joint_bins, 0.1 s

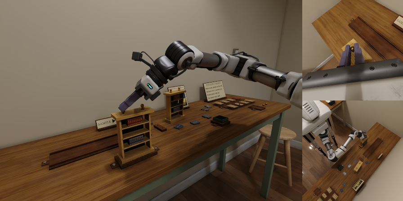R joints 28 102 -75 123 -106 58 47, 640 372 1013, 40 65 -64, 86 -51 1, 11. Torso joints 548. Base. Camera 222 537 1142, 82 -52 -25, -54 -84 -4

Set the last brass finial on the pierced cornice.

128 128 128 128 127 128 128 0 128 128 128 128
